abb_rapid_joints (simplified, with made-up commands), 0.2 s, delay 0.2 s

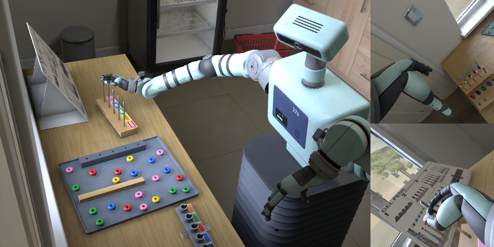R joints 17 63 -22 54 61 42 91, 552 -653 132, 92 31 22, 33 -95 -2, 0, tips 15 31 90, 16 44 92, 6 38 52. L joints 5 104 45 111 134 -108 66, 404 388 426, 0 0 -100, -100 0 0, 81, tips 13 10 103, 18 -89 104, 3 -90 105. Torso joints 208. Base. Camera 889 870 1137, -34 -71 -62, -92 39 6
T_ROB_R: MoveAbsJ [17.1,63.3,-22.1,53.9,61.1,42.1,90.7], v10, fine, tool0;
T_ROB_R: g_MoveTo 0.0;
T_ROB_R: Set_thumb [14.8,30.9,89.8];
T_ROB_R: Set_index [15.8,43.7,92.0];
T_ROB_R: Set_middle [5.6,38.1,52.2];
T_ROB_L: MoveAbsJ [5.2,104.1,44.7,111.0,133.9,-107.7,66.0], v10, fine, tool0;
T_ROB_L: g_MoveTo 80.6;
T_ROB_L: Set_thumb [12.7,10.3,103.3];
T_ROB_L: Set_index [17.8,-89.0,104.3];
T_ROB_L: Set_middle [3.4,-89.5,105.2];
Set_torso [208.0];
Set_base [0.0,0.0,0.0];

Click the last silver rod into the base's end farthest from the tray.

T_ROB_R: MoveAbsJ [17.4,63.0,-22.5,53.3,60.7,42.4,91.0], v20, fine, tool0;
T_ROB_R: g_MoveTo 0.4;
T_ROB_R: Set_thumb [17.3,45.9,81.8];
T_ROB_R: Set_index [19.8,28.1,79.0];
T_ROB_R: Set_middle [5.6,38.1,53.2];
